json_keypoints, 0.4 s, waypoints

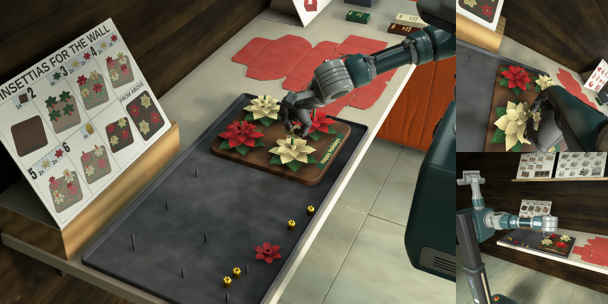R 475 -358 97, 0 -1 -100, 87 -50 0, 5, tips 18 32 107, 19 59 108, 7 45 63, -10 42 56, -22 42 51. Base. Camera 32 806 955, 38 -71 -60, -88 -47 -1
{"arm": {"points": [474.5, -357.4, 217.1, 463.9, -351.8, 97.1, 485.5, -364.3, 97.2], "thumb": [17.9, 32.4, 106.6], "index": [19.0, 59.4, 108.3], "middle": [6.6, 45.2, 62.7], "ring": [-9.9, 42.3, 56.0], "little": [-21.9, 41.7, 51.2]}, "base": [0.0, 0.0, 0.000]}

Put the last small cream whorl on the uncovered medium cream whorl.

{"arm": {"points": [475.1, -357.9, 211.1, 466.6, -353.6, 91.1, 483.9, -363.6, 91.2], "thumb": [17.9, 39.1, 102.8], "index": [20.1, 51.3, 103.3], "middle": [6.7, 44.5, 62.5], "ring": [-10.0, 42.6, 55.6], "little": [-21.1, 40.9, 51.4]}, "base": [0.2, -0.2, 0.000]}
